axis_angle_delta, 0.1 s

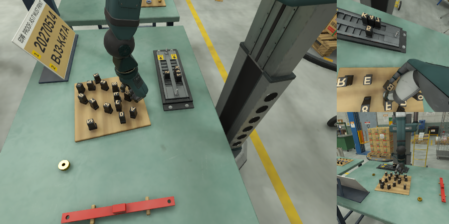R 512 77 42, 41 -40 -82, -66 50 -57, 15, tips 15 23 124, 15 63 126, 6 43 74. Base. Camera 508 550 555, -18 -57 -80, -97 25 4

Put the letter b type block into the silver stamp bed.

position: 0.0 0.0 0.0; rotation: 0.99 0.07 -0.13 0.1; gripper: 0.6; thumb: 0.1 1.0 -0.2; index: 0.1 -0.5 -0.2; middle: 0.0 0.1 0.0
base: 0.0 0.0 0.0
